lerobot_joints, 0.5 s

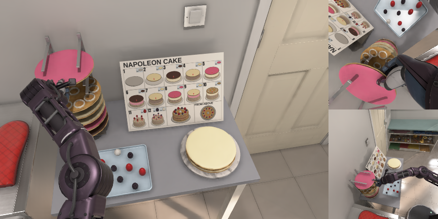R joints 107 7 -99 53 81 -58 -141, 731 16 1137, 97 22 -14, -14 -3 -99, 5, tips 13 30 104, 20 47 106, 5 47 105, -8 34 53, -18 33 48. Torso joints 630. Base. Camera 140 -344 1721, 65 4 -76, 5 -100 -1
{"j1.pos": 107.3, "j2.pos": 6.9, "j3.pos": -99.0, "j4.pos": 52.6, "j5.pos": 81.1, "j6.pos": -57.8, "j7.pos": -140.8, "grip.pos": 6, "thumb_x.pos": 12.6, "thumb_y.pos": 29.8, "thumb_z.pos": 104.2, "index_x.pos": 20.1, "index_y.pos": 47.1, "index_z.pos": 105.6, "middle_x.pos": 4.8, "middle_y.pos": 47.5, "middle_z.pos": 104.8, "ring_x.pos": -8.1, "ring_y.pos": 34.0, "ring_z.pos": 53.1, "little_x.pos": -17.7, "little_y.pos": 32.7, "little_z.pos": 48.1, "t1.pos": 629.9, "forward.pos": 0.0, "left.pos": 0.0, "turn_left.pos": 0.0}

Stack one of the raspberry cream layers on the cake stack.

{"j1.pos": 113.8, "j2.pos": 19.2, "j3.pos": -103.7, "j4.pos": 82.5, "j5.pos": 68.9, "j6.pos": -56.2, "j7.pos": -118.3, "grip.pos": 0, "thumb_x.pos": 13.5, "thumb_y.pos": 38.4, "thumb_z.pos": 101.3, "index_x.pos": 18.9, "index_y.pos": 41.0, "index_z.pos": 103.3, "middle_x.pos": 4.6, "middle_y.pos": 43.4, "middle_z.pos": 102.9, "ring_x.pos": -8.0, "ring_y.pos": 33.9, "ring_z.pos": 49.8, "little_x.pos": -17.2, "little_y.pos": 32.7, "little_z.pos": 44.8, "t1.pos": 630.0, "forward.pos": 0.0, "left.pos": 0.0, "turn_left.pos": 0.0}
